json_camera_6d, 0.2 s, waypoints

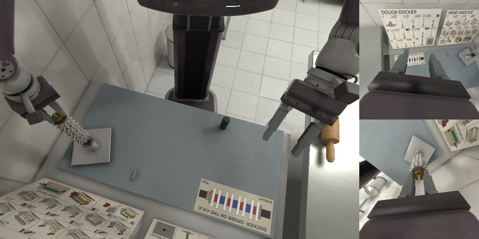R -356 -14 594, -1 43 90, -73 61 -30, 25. L 214 47 433, -40 85 36, -83 -49 24, 53. Base. Camera 849, 1 -42 -91
{"right": {"position": [-0.356, -0.014, 0.594], "rotation": [0.680, 0.664, -0.310, -0.733, 0.613, -0.296], "gripper": 0.025}, "left": {"position": [0.214, 0.047, 0.433], "rotation": [-0.383, 0.200, -0.902, -0.835, -0.493, 0.244], "gripper": 0.053}, "base": [0.000, 0.000, 0.000]}

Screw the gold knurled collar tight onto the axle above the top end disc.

{"right": {"position": [-0.356, -0.014, 0.594], "rotation": [0.274, 0.871, -0.409, -0.962, 0.244, -0.124], "gripper": 0.017}, "left": {"position": [0.214, 0.047, 0.433], "rotation": [-0.382, 0.201, -0.902, -0.835, -0.494, 0.243], "gripper": 0.053}, "base": [0.000, 0.000, 0.000]}
